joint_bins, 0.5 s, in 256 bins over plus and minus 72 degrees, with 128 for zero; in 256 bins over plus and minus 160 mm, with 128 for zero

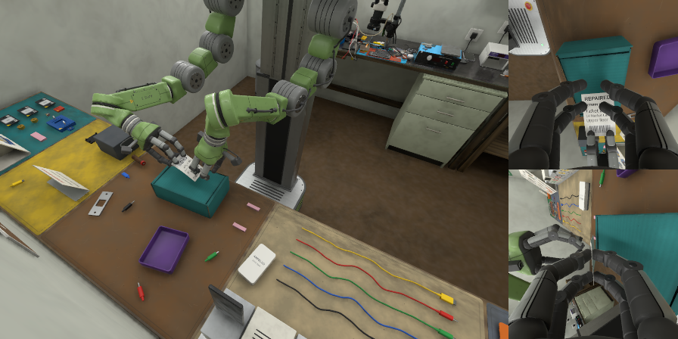R joints 8 20 38 44 115 -139 146, 579 -60 164, -9 86 -50, 6 -50 -87, 0, tips 19 -7 146, 18 4 146, -18 5 146, -18 -6 146. L joints -10 7 60 50 142 143 -40, 564 37 150, 3 -31 -95, 100 -1 4, 18, tips 18 17 147, 18 -17 147, -18 -17 146, -18 17 147. Torso joints 746. Base. Camera 936 410 712, -59 -32 -74, -50 87 2

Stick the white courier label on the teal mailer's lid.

128 129 127 127 128 128 127 0 128 128 128 128 128 128 128 128 128 128 128 128 128 128 128 128 128 128 128 37 128 128 128 128 128 128 128 128 128 128 128 128 128 128 128 128
